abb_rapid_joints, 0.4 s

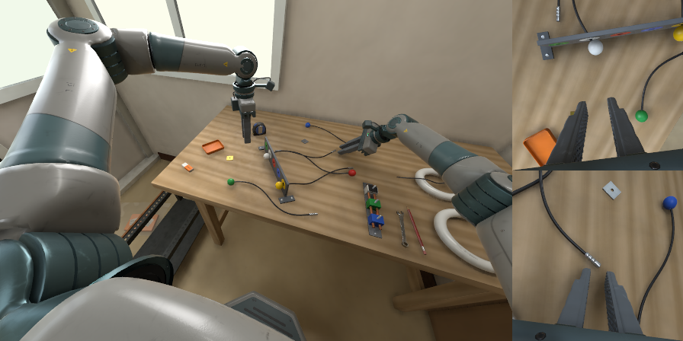R joints 79 16 -83 41 -75 55 -77, 888 -89 25, 32 51 -80, 94 -5 34, 22. L joints 114 44 -116 97 -74 80 -6, 630 295 156, 0 0 -100, -80 -60 0, 30. Torso joints 631. Camera 130 33 556, 63 28 -73, 40 -92 0
T_ROB_R: MoveAbsJ [79.3,16.5,-83.3,41.0,-75.3,55.0,-77.4], vmax, fine, tool0;
T_ROB_R: g_MoveTo 21.5;
T_ROB_L: MoveAbsJ [114.4,44.1,-116.2,96.5,-73.7,79.8,-6.0], vmax, fine, tool0;
T_ROB_L: g_MoveTo 29.7;
Set_torso [630.8];

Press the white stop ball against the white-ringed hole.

T_ROB_R: MoveAbsJ [82.6,20.5,-84.3,49.4,-76.5,56.2,-71.1], vmax, fine, tool0;
T_ROB_L: MoveAbsJ [114.4,44.1,-116.2,96.6,-73.7,79.8,-6.0], vmax, fine, tool0;
